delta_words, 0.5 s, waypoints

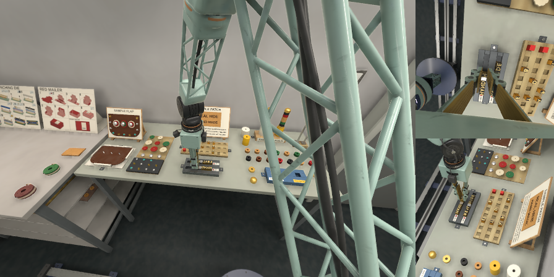R -67 597 498, 0 100 0, 11 0 99, 16. Camera 660, 0 65 76, 100 0 0

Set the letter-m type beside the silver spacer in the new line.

R right 3 down 12 tipaway 0 close 2
